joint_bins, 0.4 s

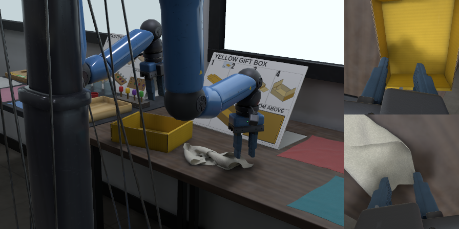R joints -6 -4 99 0 -95 -51, 410 -181 44, -1 0 -100, 84 -55 0, 36. L joints -4 -5 121 0 -110 -87, 410 192 160, 10 -1 -99, -99 1 -10, 40. Torso joints 757. Base. Camera -687 -894 553, 70 65 -29, 68 -73 1

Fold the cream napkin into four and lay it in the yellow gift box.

128 129 109 128 146 128 97 128 128 128 128 128 128 110 128 128 128 128
